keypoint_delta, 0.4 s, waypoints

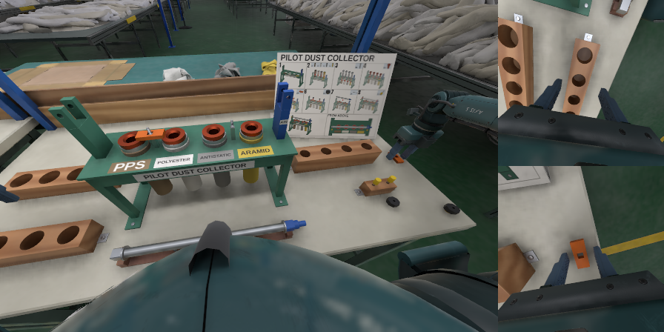R 555 437 441, 0 100 0, 100 0 8, 47. L -472 287 133, 0 100 1, 16 1 -99, 70. Base. Head -10 48. Camera 450, 0 75 67, 100 0 0

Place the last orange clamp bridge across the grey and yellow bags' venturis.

R500500500529500503471500498 B500500500
